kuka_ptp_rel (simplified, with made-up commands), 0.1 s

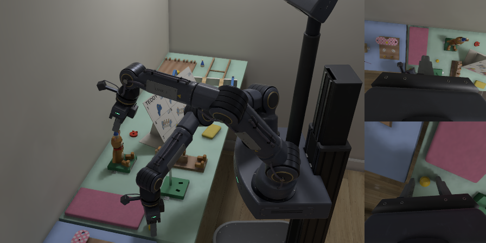R joints -39 92 13 33 -30 71 41, 503 238 14, 0 0 -100, 21 -98 0, 54. L joints -9 37 20 60 -34 74 12, 616 104 352, 33 -9 -94, -26 -96 0, 0. Torso joints 460. Base. Camera 412 1288 1191, -1 -82 -57, -100 2 0

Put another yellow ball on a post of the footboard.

R: PTP_REL {A1 0.26, A2 -0.36, A3 0.12, A4 0.78, A5 0.08, A6 -0.71, A7 0.02}
R: GRIP(14.1)
